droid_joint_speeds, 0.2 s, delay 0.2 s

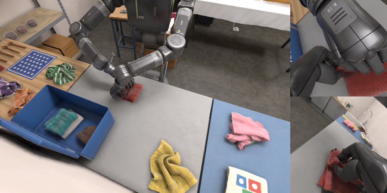R joints 62 39 -76 93 107 -43 -54, 454 -25 813, 2 31 -95, 7 95 31, 4, tips 16 43 121, 20 63 125, 4 62 125, -13 56 122, -27 58 110. L joints 81 1 -87 49 93 -71 -49, 550 -38 814, 2 31 -95, 7 95 31, 4, tips 16 -40 124, 20 -59 125, 4 -58 125, -12 -52 121, -27 -55 110. Torso joints 262. Base. Camera 965 214 1514, -53 -14 -84, -25 97 0

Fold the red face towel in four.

[0.00, 0.01, 0.01, 0.00, 0.01, -0.01, -0.01, 0.95, -0.007, -0.110, 0.037, 0.003, 0.069, 0.022, -0.002, 0.049, 0.009, -0.001, 0.044, 0.003, -0.005, 0.045, 0.000, -0.01, -0.01, 0.00, -0.01, -0.01, 0.00, 0.00, 0.98, -0.015, 0.120, 0.043, 0.007, -0.081, 0.021, -0.002, -0.063, 0.014, 0.000, -0.043, 0.000, 0.000, -0.030, 0.000, 0.000, 0.000, 0.000, 0.00]
